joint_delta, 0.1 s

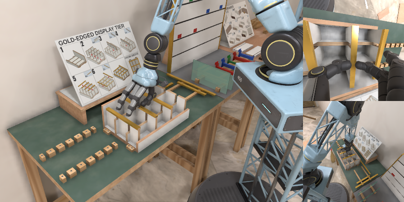R joints 50 38 28 132 2 6 -68, 556 -150 116, 25 19 -95, 75 58 32, 9, tips 0 -18 158, 30 95 176, 0 14 160, -30 95 176. Torso joints 585. Base. Camera 674 798 768, -15 -82 -55, -99 16 3

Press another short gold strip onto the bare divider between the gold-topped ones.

R494500498498501500503491t500506497i500500500m500490495r500501500 B500500500
